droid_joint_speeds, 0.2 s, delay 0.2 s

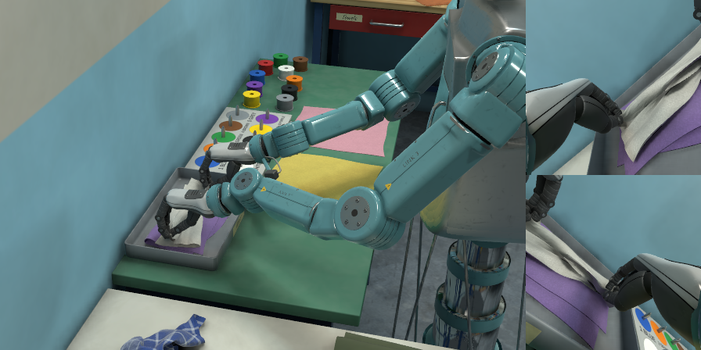R joints 33 11 -52 74 -28 -50 71, 596 -94 39, 43 -3 -90, 90 -5 43, 0, tips 17 39 122, 21 55 123, 4 46 125. L joints 39 12 -52 65 -20 -38 65, 632 105 38, 42 -2 -91, -90 5 -42, 0, tips 16 -41 123, 21 -54 125, 5 -47 125. Torso joints 390. Base. Camera 229 1361 917, 15 -86 -49, -98 -18 2

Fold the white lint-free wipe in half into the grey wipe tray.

[-0.05, 0.02, 0.02, 0.14, 0.07, -0.14, -0.07, 1.00, 0.000, 0.000, 0.000, 0.000, 0.000, 0.000, 0.000, 0.000, 0.000, 0.00, 0.03, -0.01, 0.06, 0.05, 0.01, -0.04, 1.00, 0.000, 0.000, 0.000, 0.000, 0.000, 0.000, 0.000, 0.000, 0.000, 0.000, 0.000, 0.000, 0.00]
